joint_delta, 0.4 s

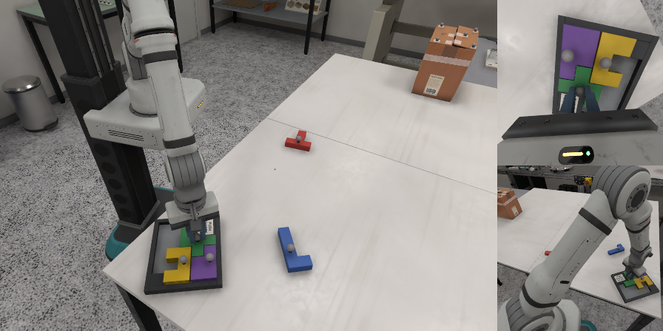R joints 52 42 112 0 25 1, 364 -387 46, 1 -1 -100, -80 -60 0, 18. Torso joints 481. Base. Camera 610 -804 686, -20 73 -66, 96 27 1

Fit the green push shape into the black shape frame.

R500500500500500500511 B500500500
